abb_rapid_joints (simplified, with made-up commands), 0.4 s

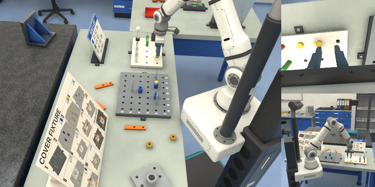R joints -12 35 108 1 38 -51, 560 108 927, -1 1 -100, -88 47 1, 30. Torso joints 543. Base. Camera -497 772 1816, 63 -34 -70, -44 -90 4
MoveAbsJ [-12.0,34.6,108.1,0.8,37.5,-50.8], v10, fine, tool0;
g_MoveTo 29.5;
Set_torso [543.4];
Set_base [0.0,0.0,0.0];

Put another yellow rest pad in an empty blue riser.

MoveAbsJ [-10.3,39.6,104.5,0.4,35.8,-52.3], v100, fine, tool0;
Set_base [0.2,0.0,0.0];
